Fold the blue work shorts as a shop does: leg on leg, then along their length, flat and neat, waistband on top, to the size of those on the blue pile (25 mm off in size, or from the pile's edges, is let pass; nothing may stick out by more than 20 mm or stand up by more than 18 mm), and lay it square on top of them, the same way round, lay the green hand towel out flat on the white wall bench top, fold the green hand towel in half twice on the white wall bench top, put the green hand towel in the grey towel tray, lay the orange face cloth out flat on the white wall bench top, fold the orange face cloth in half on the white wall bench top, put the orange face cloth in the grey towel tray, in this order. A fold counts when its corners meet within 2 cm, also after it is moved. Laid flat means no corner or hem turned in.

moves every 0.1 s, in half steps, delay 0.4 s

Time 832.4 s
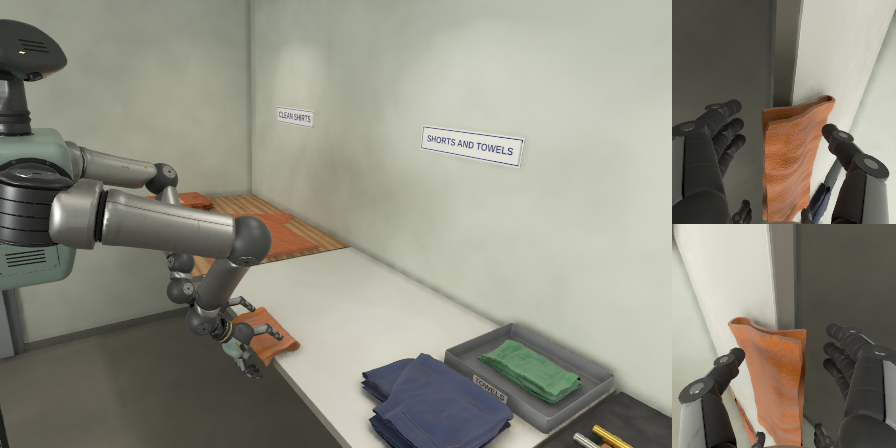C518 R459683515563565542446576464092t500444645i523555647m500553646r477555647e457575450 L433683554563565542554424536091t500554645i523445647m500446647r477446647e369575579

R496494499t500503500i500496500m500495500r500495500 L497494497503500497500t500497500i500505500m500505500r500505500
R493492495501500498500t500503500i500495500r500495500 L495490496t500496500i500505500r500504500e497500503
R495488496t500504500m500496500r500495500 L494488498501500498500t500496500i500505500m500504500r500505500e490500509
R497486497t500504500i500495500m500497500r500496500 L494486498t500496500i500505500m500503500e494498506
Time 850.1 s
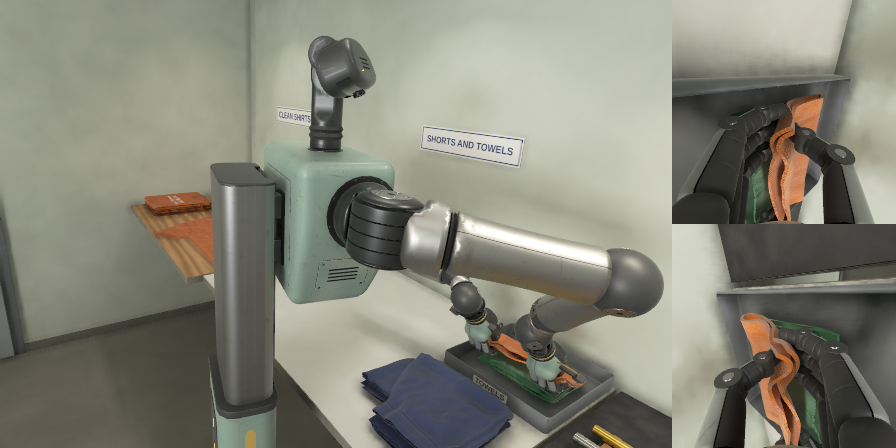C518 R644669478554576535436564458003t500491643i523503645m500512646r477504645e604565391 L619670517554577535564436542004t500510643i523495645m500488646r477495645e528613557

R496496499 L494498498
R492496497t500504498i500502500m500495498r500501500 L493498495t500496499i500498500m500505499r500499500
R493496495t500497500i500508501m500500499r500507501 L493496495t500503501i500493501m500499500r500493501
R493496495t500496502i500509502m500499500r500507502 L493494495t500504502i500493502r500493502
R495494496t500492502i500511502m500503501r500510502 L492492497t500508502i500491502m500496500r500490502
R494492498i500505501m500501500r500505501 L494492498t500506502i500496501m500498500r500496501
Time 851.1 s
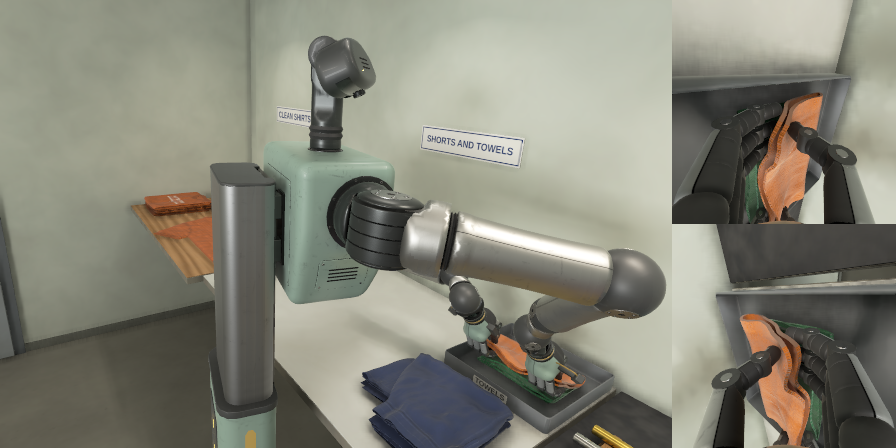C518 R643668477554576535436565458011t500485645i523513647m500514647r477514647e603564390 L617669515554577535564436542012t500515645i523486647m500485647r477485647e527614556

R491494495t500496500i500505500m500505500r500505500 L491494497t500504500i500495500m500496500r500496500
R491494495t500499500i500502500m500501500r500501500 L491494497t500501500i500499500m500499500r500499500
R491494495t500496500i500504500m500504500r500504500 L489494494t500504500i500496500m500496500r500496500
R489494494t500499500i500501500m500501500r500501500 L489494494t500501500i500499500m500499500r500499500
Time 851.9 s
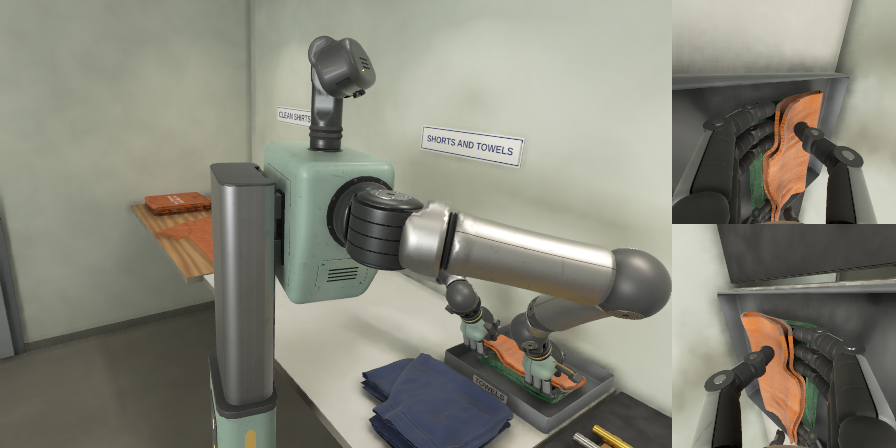C518 R640666475554576535436565458023t500479645i523520646m500520647r477520647e603563387 L614667513554577535564436542023t500521645i523480647m500480647r477480647e525617555

R486490493t500496500i500504500m500504500r500504500 L488488493t500504500i500496500m500496500r500496500
R486490491t500493500i500507500m500506500r500507500e496502488 L486490493t500506500i500494500m500494500r500494500
R486490493t500490500i500510500m500510500r500510500e494510481 L486490493t500510500i500491500m500491500r500491500
R488490493t500488500i500511500m500511500r500511500e494510481 L488490493t500511500i500489500m500489500r500489500
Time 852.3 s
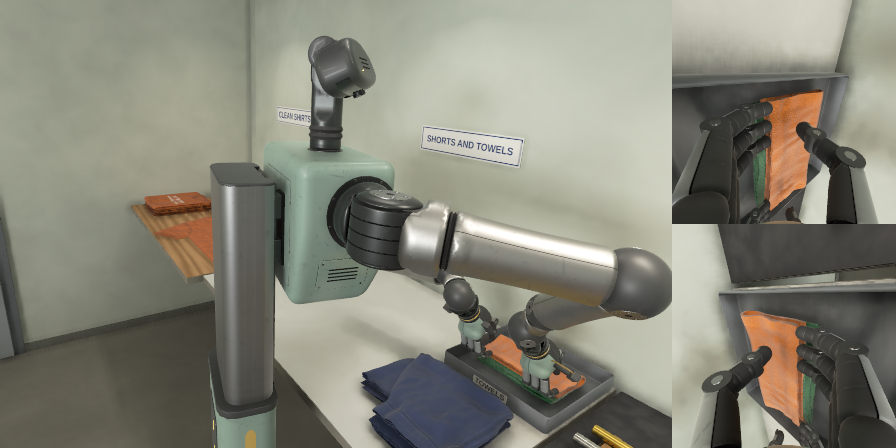C518 R638665473554576535436565458029t500476645i523523647m500523647r477523647e603562386 L612665512554577535564436542029t500524645i523478647m500478647r477477647e523619553

R492492497t500490500i500509500m500510500r500509500 L491494495t500511500i500490500m500490500r500490500
Ri500506500 L496496499
R497498501
hold
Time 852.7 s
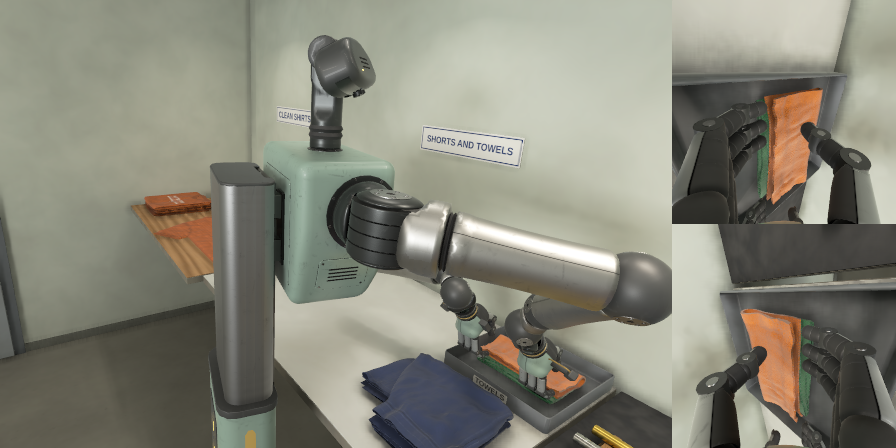C518 R635663472554576535436564458043t500469645i523530647m500530647r477530647e602562382 L610663511554577535564436542042t500531646i523471647m500471647r477470647e521621552

L499496502
R501492504497500503500 L504490501499500502500
R505486508496500505500t500498500i500501500m500501500r500502500 L508486503496500505500i500498500m500498500r500499500
R510482512495500507500i500502500 L511486504495500507500t500502500r500498500
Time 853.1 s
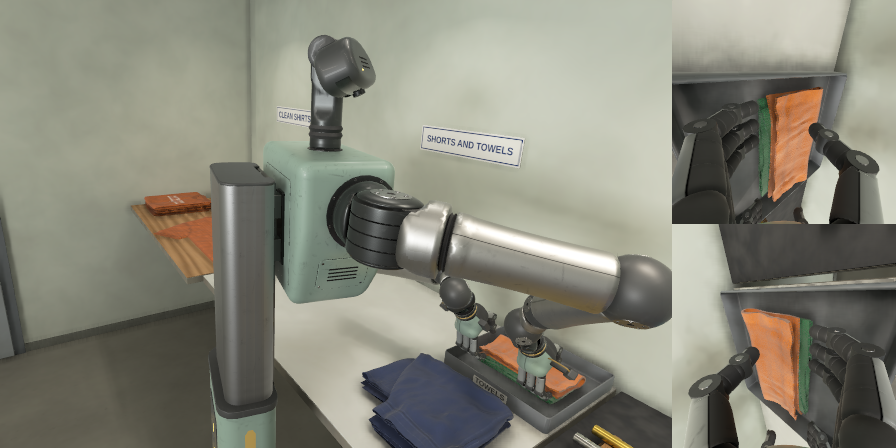C518 R635662472554576535436565458059t500461645i523537647m500538647r477537647e601563381 L609663510554577535564436542059t500539646i523463647m500463647r477463647e520622551

R510484512493500508500 L514486507495500507500
R512488515494500506500t500498500i500502500m500502500r500502500 L516488508495500507500t500502500i500498500m500498500r500498500
R512492515495500507500 L517492511495500507500
R517494519495500509500t500497500i500503500m500503500r500503500 L521496512495500507500t500502500i500498500m500497500r500498500
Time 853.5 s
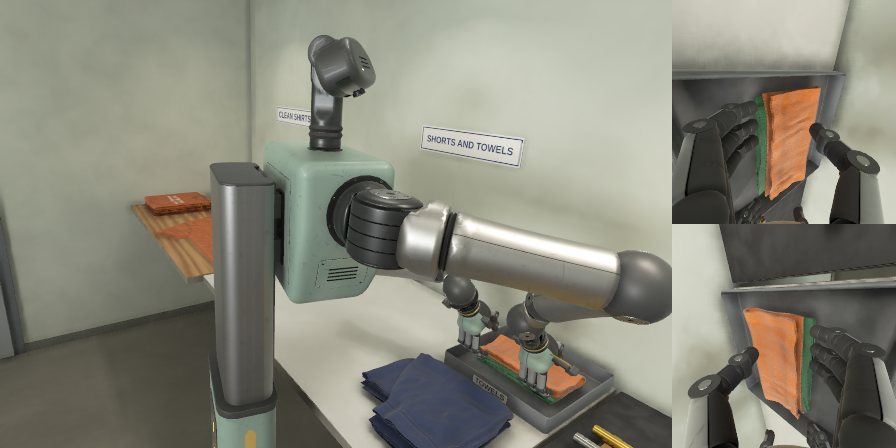C518 R636660473551579534434561457060t500460645i523538647m500538647r477538647e602561383 L611661511551579533566439543061t500540645i523462647m500462647r477462647e519624546

R522498523493500508500t500498500i500502500m500501500r500501500 L527500514495500509500m500498500
R525500524493500508500t500497500i500503500m500502500r500502500 L530500517495500509500t500503500i500498500m500498500r500497500
R527502527495500509500i500501500 L531502520495500509500r500498500
R523502523495500507500i500502500m500502500r500502500 L527502518495500507500i500498500m500498500
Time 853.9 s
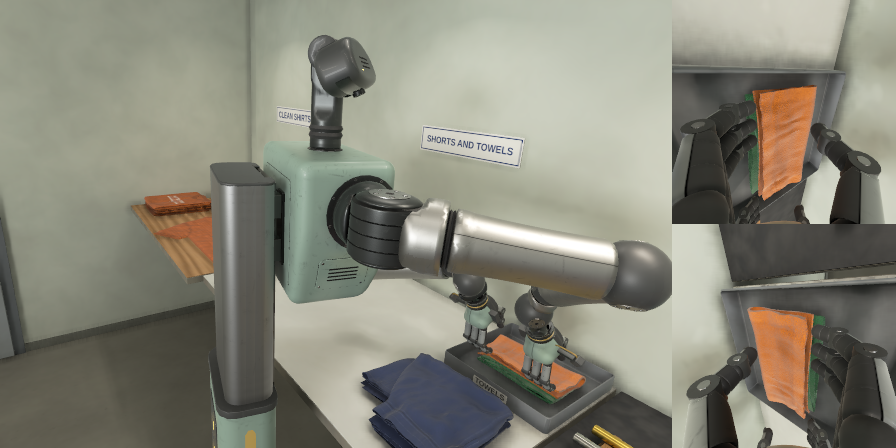C518 R640659476546583530430555454064t500459645i523540647m500540647r477540647e604559389 L616660513547583530570444546064t500541645i523460647m500460647r477460647e520626540

R515504516496500505500i500501500 L519502513497500503500
R509506510 L510504508
R503510503 L503510503
R502518501 L499516502
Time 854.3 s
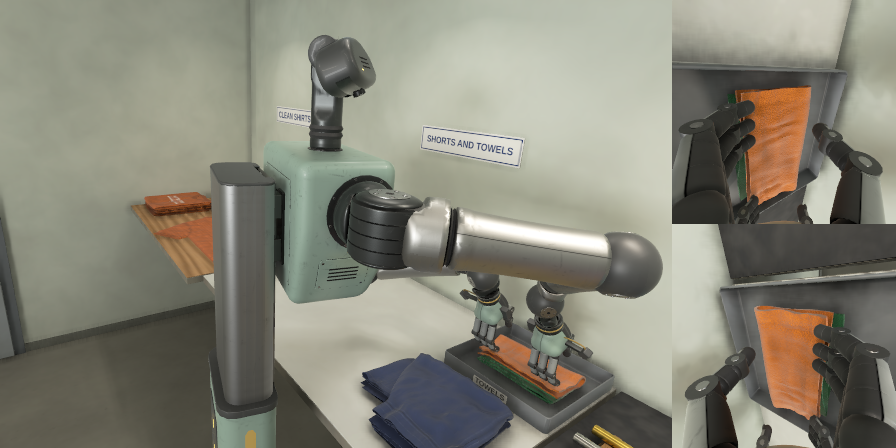C518 R646660481541587527427549452068t500456645i523542647m500542647r477542647e605559397 L623661516541587527573451548068t500544645i523458647m500458647r477458647e526624537

R502524501 L499522502
R499526502 L501522503
R499522502 L499520502
R497518501 L497518503r500499500
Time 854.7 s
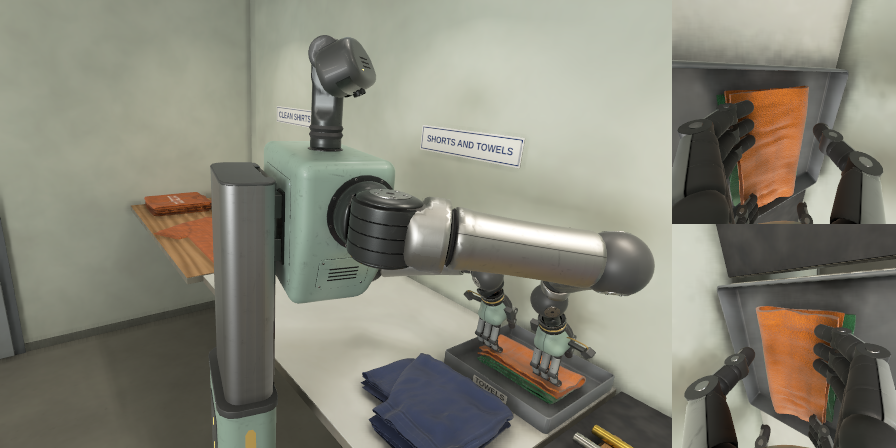C518 R647663483540588526427548451069t500456645i523542647m500542647r477542647e605561400 L625663517540588526573452548069t500544645i523458647m500457647r477458647e527622539

R497512501 L497512503
hold
R499506502i500501500m500501500r500501500 L499506502m500499500r500498500
hold
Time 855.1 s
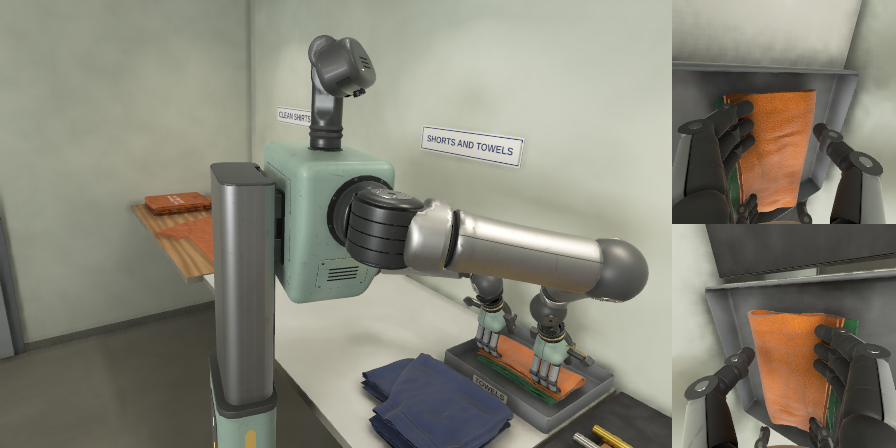C518 R648667483540588526427548451069t500456645i523543647m500543647r477543647e605564401 L625668517540588526573452548069t500544645i523458647m500457647r477458647e528621542

Lr500497500
Rr500502500
Rm500502500 Lm500498500r500497500
Ri500502500
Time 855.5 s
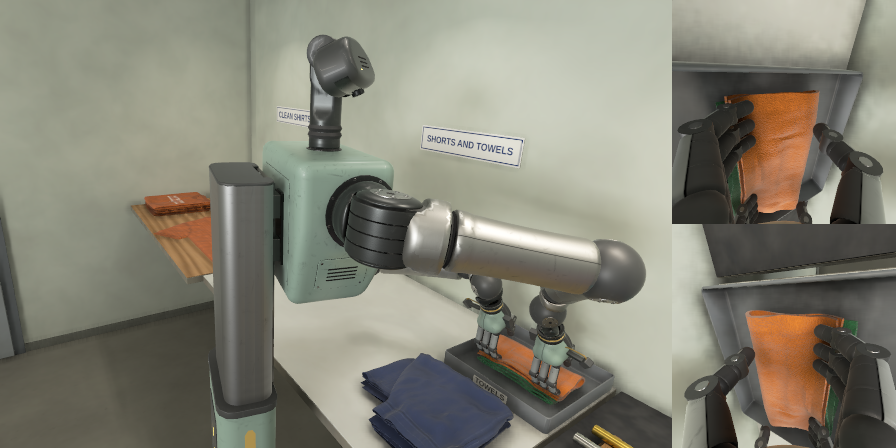C518 R648668483540588526427547451068t500456645i523542646m500542647r477542647e605565402 L625668517540588526573452548068t500544645i523458647m500458647r477459647e528620543

Lr500496500
L499502504
R497500501 L497498501m500498500
R497494501 L497492501
R497484501 L497482501
R497472501i500501501r500502501 L497472501
R497462501 L496464499r500497501
R496460499501500498500e502476494 L494460498m500501500r500499501
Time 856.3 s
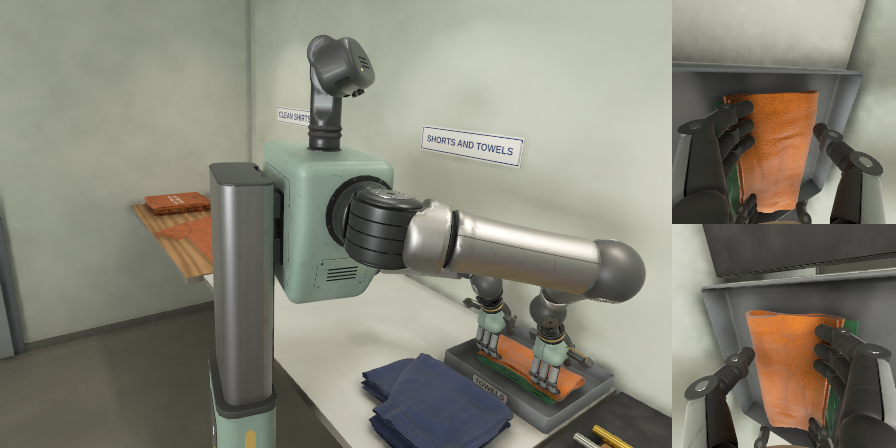C518 R648668483539588526427547451069t500456645i523543646m500543646r477543646e605564402 L625668518540588526573452548069t500544645i523457647m500457646r477458646e528620543

R494462498501500496500i500499500m500499501r500499500e503474492 L493462495503500497500r500502500
R491470495504500495500m500499500 L491470497504500495500
R486474491504500495500 L487472495504500495500
R483474489504500495500 L480472491504500495500
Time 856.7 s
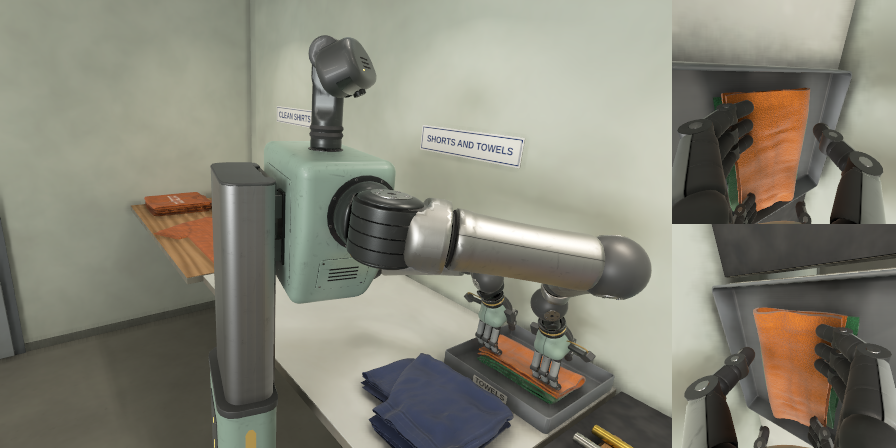C518 R648663483540588526427547451070t500456645i523544647m500544646r477545647e605562400 L625663518540588526573452548070t500544645i523457647m500456646r477455647e528622539

R478476486505502493500 L472476488504498495500
R471478481 L469478487504498495500
R468482478502500494500 L466480483504500495500
R465482474505500493500 L460482481504500495500
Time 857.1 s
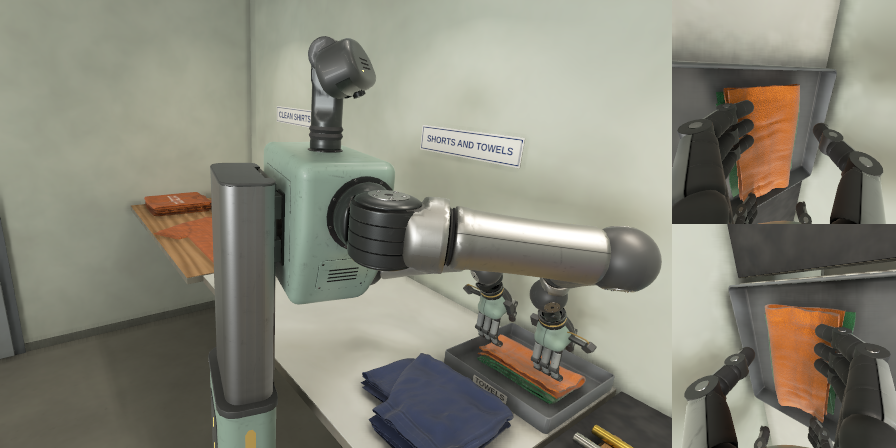C518 R646656482542586528428551452069t500456645i523544647m500543647r477544647e605557396 L624656517543586528572449547070t500544645i523457647m500457646r477456647e526624535

R459486472504500495500 L452486479504500495500
R458488470504500495500 L451486478504500495500
R454490468502500494500 L449490477504500495500
R454492468502500494500 L449492477504500495500
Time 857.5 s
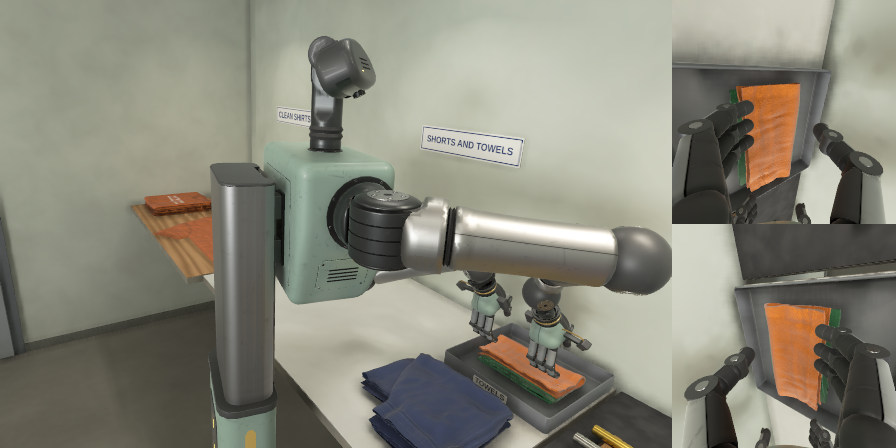C518 R641652478546583530430555454069t500456645i523543647m500543647r477544647e604555389 L618651514546583531570445546070t500544645i523457647m500457646r477456647e521628532

R461496473503500497500 L454496479502500494500
R468498478503500497500e491500473 L463498485501500496500
R478498486 L476498491
R486498491 L483500494
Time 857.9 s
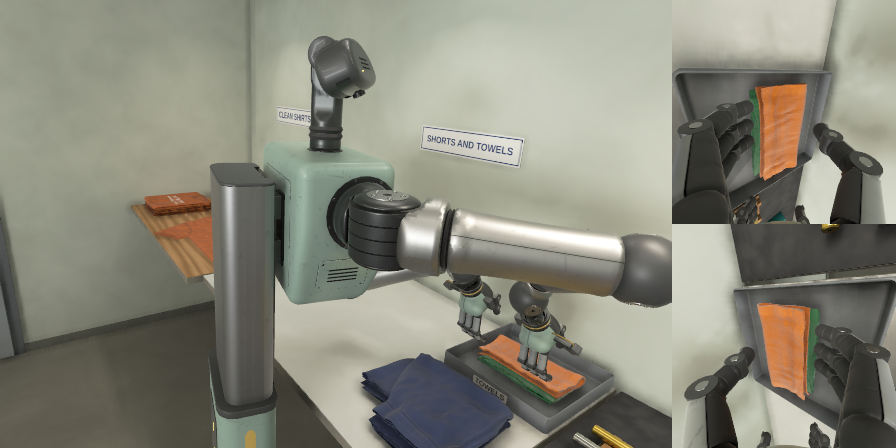C518 R632649471550581532433559456069t500456645i523543647m500543647r477544647e601555380 L607649509549581533568441544070t500544645i523457647m500457646r477456647e514632529

R492500497
hold
R497498501
L497498501
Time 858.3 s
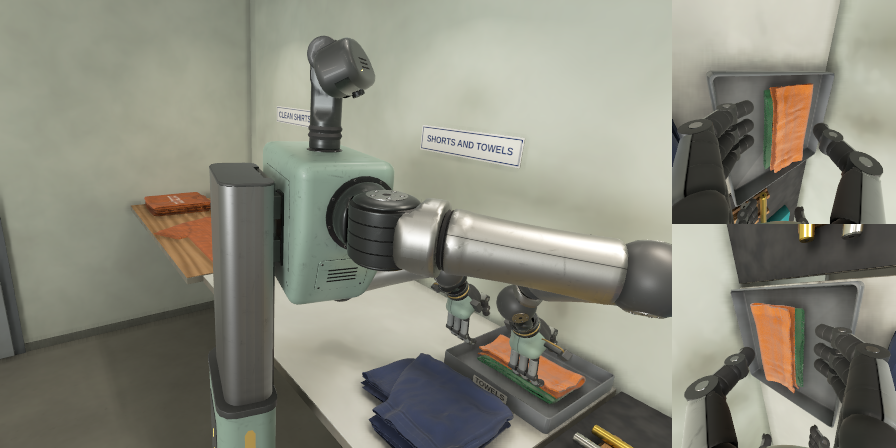C518 R625648466552579534434562457069t500456645i523543647m500543647r477544647e599555374 L600648505551579534566438543070t500544645i523457647m500457646r477456647e508634529

R497496501
R497488501e500492500 L497490501e504488506
R497476501e500478500 L497474501e504472506
R497462501e501464503 L497460501e503460503
R497450501e500454500 L496450501e503456497
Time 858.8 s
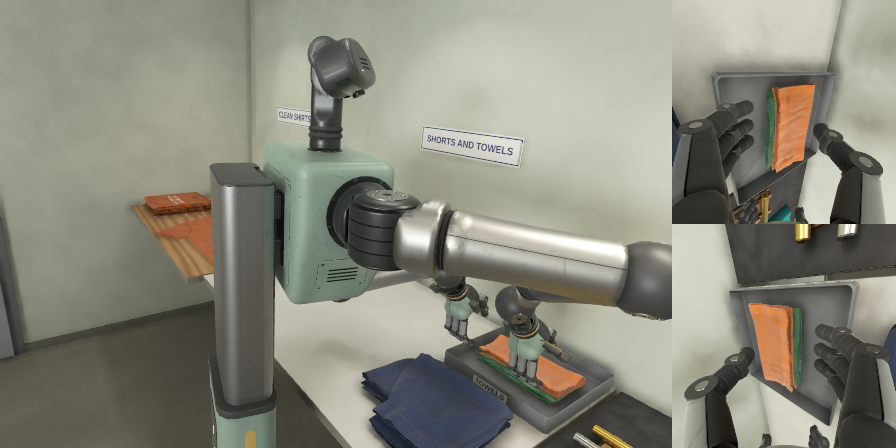C518 R625649465552579534434562457069t500456645i523543647m500543647r477544647e599556373 L599648505551579534566439543070t500544645i523457647m500457646r477456647e508635529

R496444501e500452500 L496446501e503458492
R497448501e500454500 L497450501e504458495
R497456501e501458503 L497456501e504458499
R497460501e501460503 L497460501e503458503
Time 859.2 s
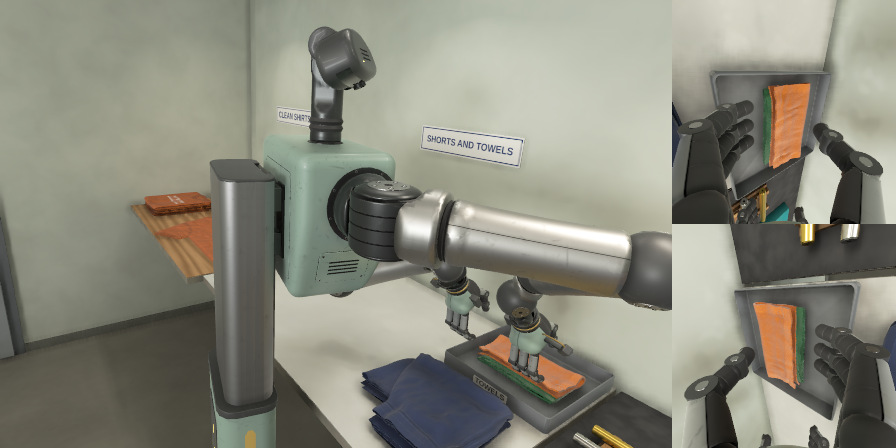C518 R625643465552579534434562457069t500456645i523543647m500543647r477544647e599551373 L599643505551579534566439543070t500544645i523457647m500457646r477456647e508630529

R497458501e501460503 L497458501e503456503
R497458501e501460503 L497460501e503456503
R496466501e501464503 L497466501e504456508
R496480501e501476503 L497480501e504464512
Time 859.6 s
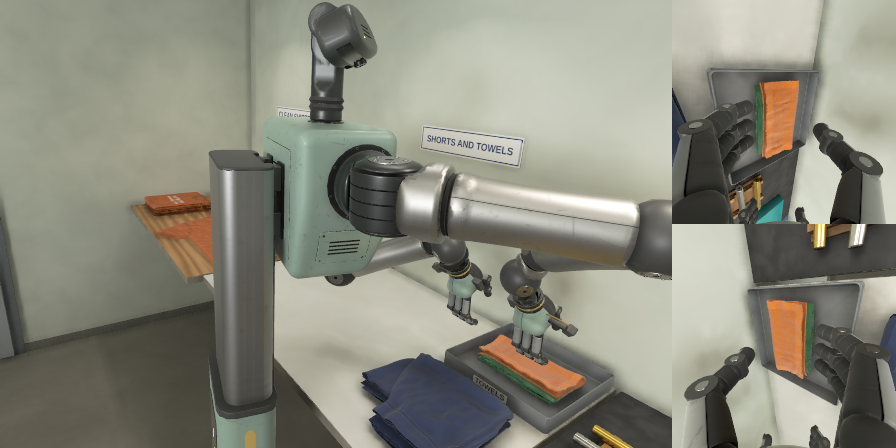C518 R625631465552579534434562457069t500456645i523543647m500543647r477544647e599538373 L599631505551579534566439543070t500544645i523457647m500457646r477456647e508618528

Le504484508
hold
hold
L497496501
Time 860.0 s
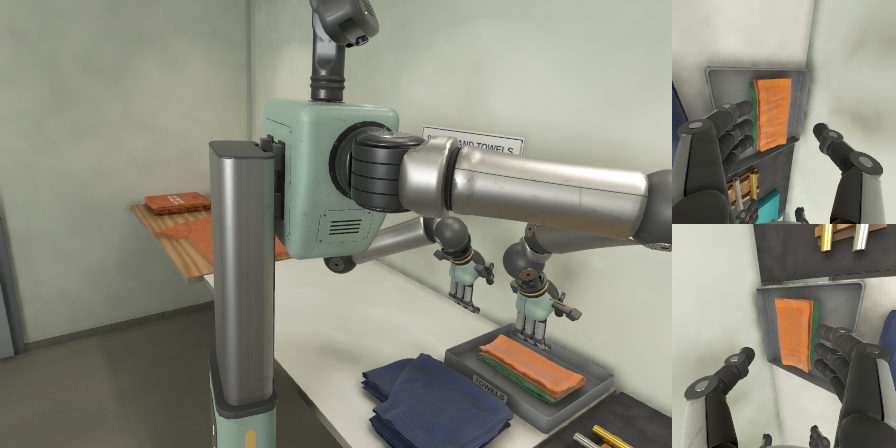C518 R624624465552579534434562457069t500456645i523543647m500543647r477544647e599531373 L599623505551579534566438543070t500544645i523457647m500457646r477456647e508609530

hold
hold
hold
hold
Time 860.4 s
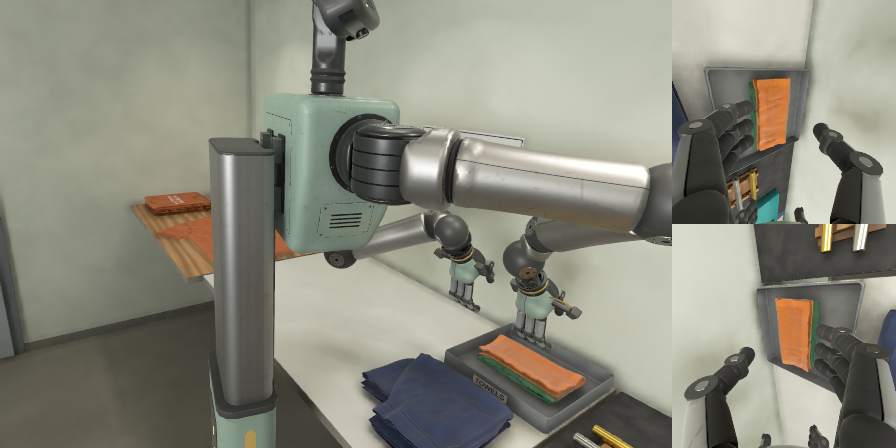C518 R625624465552579533434562457069t500456645i523543647m500543647r477544647e599531373 L599623505551579534566439543070t500544645i523457647m500457646r477456647e508609530

hold
hold
hold
hold
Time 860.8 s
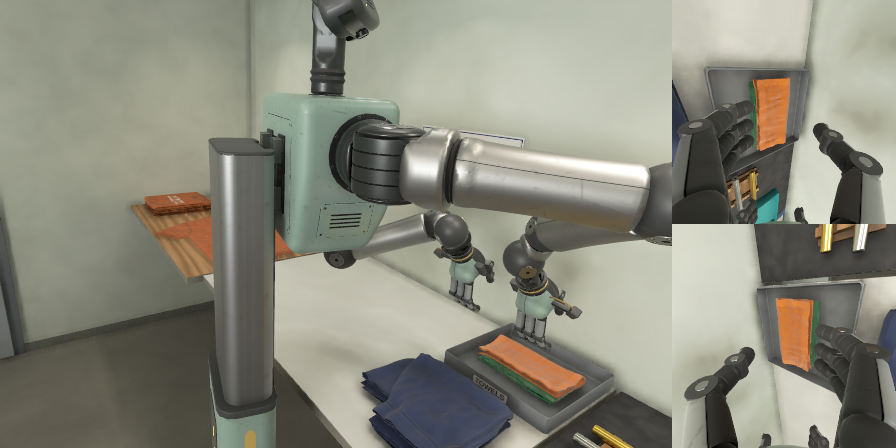C518 R624624465552579534434562457069t500456645i523543647m500543647r477544647e599531373 L599623505551579534566439543070t500544645i523457647m500457646r477456647e508609530

hold
hold
hold
hold
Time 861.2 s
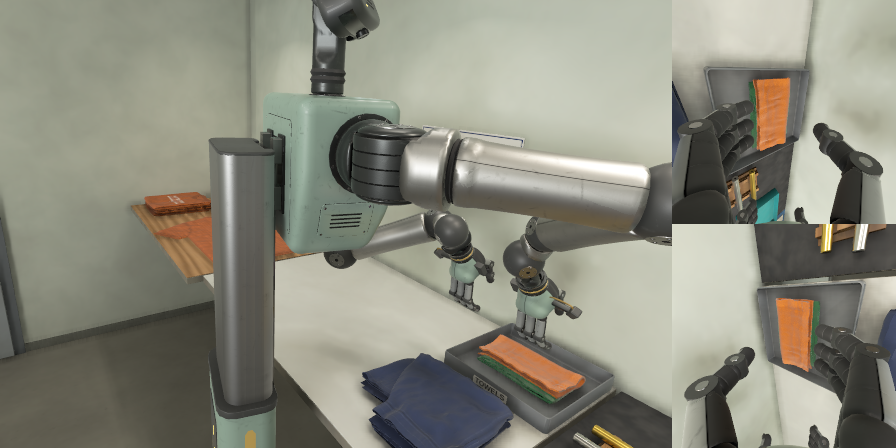C518 R625624465552579534434562457069t500456645i523543647m500543647r477544647e599531373 L599623505551579534566439543070t500544645i523457647m500457646r477456647e508609530

done
